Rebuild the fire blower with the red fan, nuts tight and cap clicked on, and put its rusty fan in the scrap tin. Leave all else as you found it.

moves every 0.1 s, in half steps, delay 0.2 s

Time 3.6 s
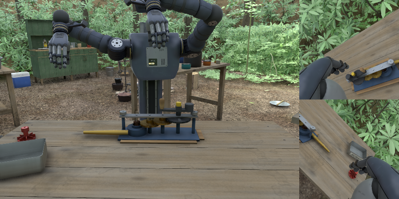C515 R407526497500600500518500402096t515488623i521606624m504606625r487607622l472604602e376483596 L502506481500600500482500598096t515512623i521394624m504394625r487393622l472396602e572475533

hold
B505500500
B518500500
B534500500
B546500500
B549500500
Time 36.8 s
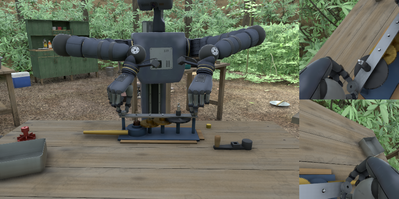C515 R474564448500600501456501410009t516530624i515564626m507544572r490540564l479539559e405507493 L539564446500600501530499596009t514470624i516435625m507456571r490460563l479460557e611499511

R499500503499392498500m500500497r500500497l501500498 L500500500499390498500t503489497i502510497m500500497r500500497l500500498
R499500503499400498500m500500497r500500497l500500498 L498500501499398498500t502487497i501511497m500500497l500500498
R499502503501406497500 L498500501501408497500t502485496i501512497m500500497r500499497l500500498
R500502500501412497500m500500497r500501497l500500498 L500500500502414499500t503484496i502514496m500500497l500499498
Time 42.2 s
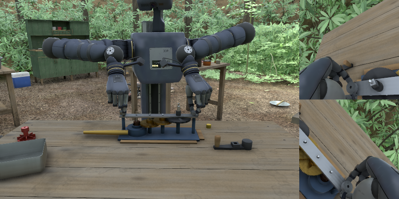C515 R474564448499600501541501409008t516531624i515564625m506544567r490540560l479539554e392510506 L539564445499600500447499585010t513471624i515437625m507456567r491460559l479461554e596497503

R499498498501418497500m500500497r500501498l500501498 L500498500501416497500m500500497
R501500497501418497500 L499498498500416500500
R502498499500416500500t499516495m500501499r500501499l500501499 L499498498500414500500m500499499r499499499l500499499
R500498500498414501500e524526467 L500498500502414499500e437544485
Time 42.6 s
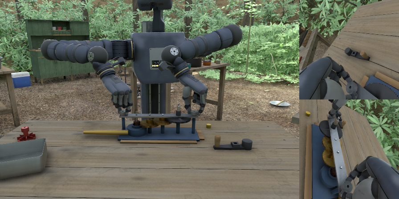C515 R474564448500600501586500449008t517531624i516564625m507544564r490541557l479541552e390513508 L539564445500600500407500537009t514470624i516437625m507456563r491459557l479460552e581500499

R500500500500408500500 L500500500502408499500
R500500500502396499500m500501499r499501499 L501502502502396499500t505485496r500498499e418510497
R502500499500398500500 L501502502502398499500e410484504
R502500499500414500500 L500500500502416499500e417488508
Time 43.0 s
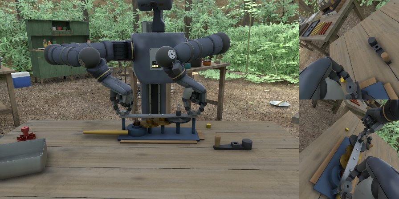C515 R473564448500600500599500514009t516530624i516564625m507545563r490541556l478541551e398517499 L539564445500600500404500471009t515470624i516436625m507455563r490458556l478459551e566506496

R501500502500434500500t499514496i501486496r500501500 L500500500500436500500t503488497i501511497e434498508
R503500501501484502500t500506499i501494499 L500498500500484500500t501495499i500505499
R500500500501540502500t500499500i500501500r500499500 L500500500500540500500t500501500i501500500e524476502
R500500500499582503500t500499500i501502500r500499500 L501502502500584500500t500502500i501499500e568474498
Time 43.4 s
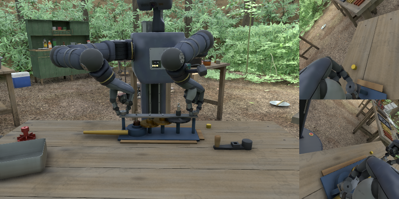C515 R474564448501600501584499554010t517529624i515564625m507545562r490542556l478541551e406518492 L539564445500600500425500434010t515469624i515435625m507455563r490457556l478459551e554503498

R500500500499604503500t500498500i500503500 L501500502501604502500t500503500i501498500e590486496
R501500502500604500500t500497500i500503500 L500498500501604502500t499503500i500498500e591500498
R501500502500596500500t500496500i500504500m500499505r500500503l500499501 L500498500498596501500
R501500502500590500500t499497500i499503500m500499506r500499504l501498505 L500498500498590501500t499502500m500501502r500501502l500501501
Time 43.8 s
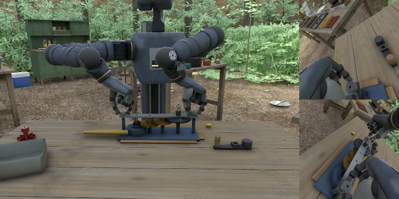C515 R474564448499600500599501489015t516527625i516567626m507545562r490541556l478541551e394516503 L539564445500600501400500495015t515473624i516433625m507455563r490457556l478459551e570500497

R501500502500586500500t499498500m500500506r500501505 L500498500500586500500t500502500i499498500m500501506r500502503l500501503e567480513
R501500502500584500500m500500506r500499505l500499503 L500500500500582500500r500502506
R502500499500584500500m500499505r500499505l500500502 L500502500501582502500m499500506r500501505l501501506e573496517
R501500497500588500500m500499504l500500502 L502500499501586502500t500501500m499500505
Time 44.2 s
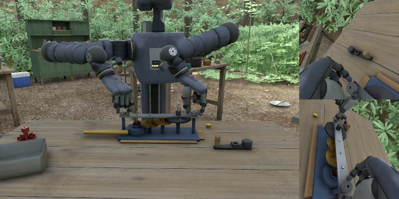C515 R474564448499600501573501432019t515524625i515570626m507544570r490541562l479539556e390514508 L538564445500600500417500556017t515475624i515431625m507456568r490459560l478460554e584496500

R501500497500592500500r500500502 L503500501500590500500m500500502r500500502l500500503
R500498500498600501500l500500502 L503500501500598500500m500500502r500500502l500500502
R500498500498608501500 L500500500501606502500m500500502r500500502
R501498497501606502500 L500500500501602502500r500500502
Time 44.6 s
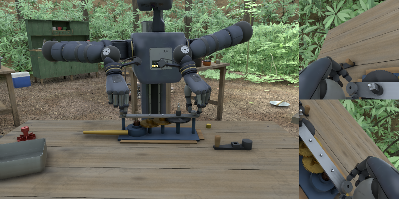C515 R474564448500600501515501401018t515524625i515571626m507543574r490540566l478539558e394513503 L539564445501600501471500596018t515476624i515430625m506456572r490459564l478460558e601496506

R501500497501598502500l501500501 L502502499499594503500
R500502500501588502500t500509500i500491500e572498443 L502502499501588502500t500493501i500508500m500500501e532516516
R500502500501580502500t500503499i500497499e564484454 L502500499501580502500t500489500i500512500
R500500500503564501500t500502500i500497500e556468466 L499498498499562503500t500494500i500506500
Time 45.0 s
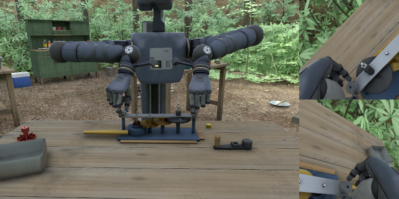C515 R474564448501600500446500416015t515526625i515569626m507543574r490540566l479539560e409513490 L539564445501600501541499591016t515475624i515432626m506456574r490459566l478461559e613499512

R501500502503536501500t500503499i500495499 L502500499498534501500t500495498i501506498m500500499
Rt500510498i501488498m500500498r500500498l500500498 L500500500t501489496i502511495m500500497r500500497l500500497
R498500501t501516496i502483495m500500497r500500497l500500497 Lt501484495i503516494l501500497
Rt501516495i503482494m500500497r500500497 Li502515495m500500497r500500497
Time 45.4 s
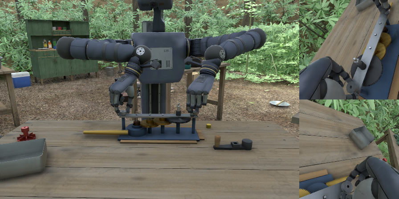C515 R474564448500600500424500435009t515530624i515565626m507543573r490540565l479539559e416509486 L539564445500600500565500576010t515471624i515436625m506456573r490459565l478461559e616502513

Rt501517495m500500497r500500497l501501497 Lt501483495i502515495m500500497r500500497l501499498
Rm500500497r500500497 Lm500500497l501500498
Rm500500497r500500497l501501498 L499496503m500500497r500500497l500500498
Rm500500497r500500497l500500498 Lm500500497l500500498
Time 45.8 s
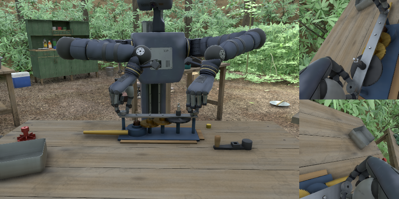C515 R474564448500600501424500435008t515530624i515564625m507543569r490540561l479540555e416509486 L539564445500600500565500576009t515471624i515437625m506456569r490459561l479460555e616502513

Lm500500497r500499497l500500498
Rm500500497r500501497l500500498
Lt502484495m500500497l500499498
R501500502498498501500 L499496503500498500500r499499498
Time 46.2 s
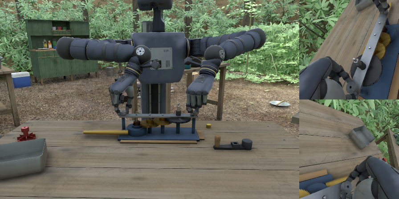C515 R474564448500600501424501435008t515530624i515564625m507544566r490540558l479540553e416509486 L539564445500600500565500576009t515471624i515437625m507456565r490459558l479460553e616502513

R501500502498474501500m500501498r499501499l500501499e483476513 L499496503500474500500
R501500502500444500500 L499496503500446500500m500499499r500499499l500499499
R499500503502422499500 L499496503500422500500e476482488
R498500501501410497500t502516495r500502499l500501499 L498498501500408500500
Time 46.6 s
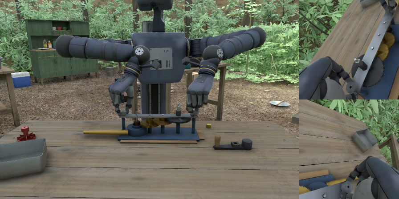C515 R474564448500600500438500422009t515531624i515564625m507544563r490541556l478541552e412506488 L539564445500600500550500587009t514470624i515437625m507456563r490458556l478459551e614499513

R498500501499400498500 L498498501500400500500
R499500503499392498500 L498496501499392498500
R498500501499394498500 L498496501499392498500
R498500501499404498500 L498496501499402498500
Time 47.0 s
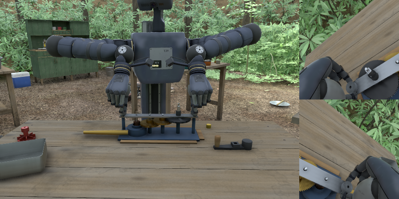C515 R474564448500600501505501400009t515530624i515564625m507545563r490543556l478542551e396509501 L539564445499600500480499598009t514470624i515436625m507455563r490458556l478458551e604497507

R501500502500412500500e474500533 L500498500501412497500
R501500502500416500500 L500498500502416499500
R500500500499418498500 L500496500502416499500
R500500500499418498500 L498496501502418499500
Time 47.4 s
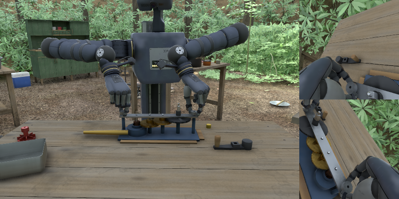C515 R474564448499600501566501425009t515531624i515564625m507545563r490543556l478542551e390510508 L539564445499600500423500564009t514470624i515437625m507455563r490458556l478458551e588498501

R500500500499416498500 L498498501501416497500t504485496r499499500
R500500500500414500500e522532468 L498498501501414497500e437540487
R500500500500408500500 L498498501502408499500
R500502500502398499500 L501500502503398501500e421510496
